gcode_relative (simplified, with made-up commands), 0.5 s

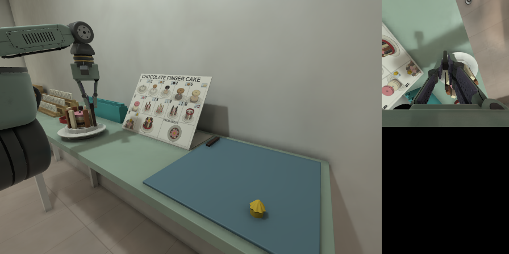R 629 277 158, 1 0 -100, -74 67 0, 11. Base. Camera 129 -324 295, 89 33 -32, 35 -94 2

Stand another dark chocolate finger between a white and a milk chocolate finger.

G91 G1 X-46.3 Y113.4 Z-0.5 A0.0 B0.0 C0.0 S8.9
